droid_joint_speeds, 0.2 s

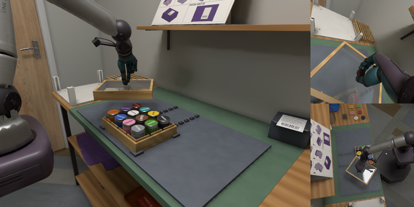R joints -48 25 -44 103 -118 -45 100, 525 191 173, 0 -1 -100, 64 77 -1, 22, tips 17 28 126, 21 65 127, 4 64 127, -10 41 66, -21 39 59. Torso joints 604. Base. Camera 93 -549 394, 59 72 -37, 77 -64 -1

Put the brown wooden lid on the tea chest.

[-0.36, -0.19, -0.34, 0.29, -0.27, 0.43, 0.71, 0.93, 0.000, 0.000, 0.000, 0.000, 0.000, 0.000, 0.000, 0.000, 0.000, 0.000, 0.000, 0.000, 0.000, 0.000, 0.000, 0.000, 0.000, 0.000, 0.00]
